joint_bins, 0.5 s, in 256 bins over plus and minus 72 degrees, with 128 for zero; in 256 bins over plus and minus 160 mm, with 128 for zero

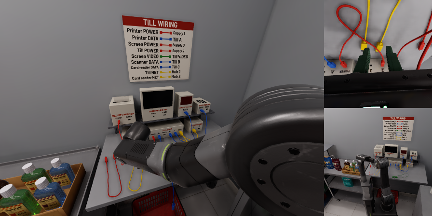R joints -112 19 96 -23 41 45, -20 512 984, 8 49 -87, -99 15 0, 31. Torso joints 350. Base. Head 60 24. Camera -125 81 1426, 46 79 -41, 86 -51 0

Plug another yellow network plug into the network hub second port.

128 137 130 122 117 137 71 128 128 128 128 128 128
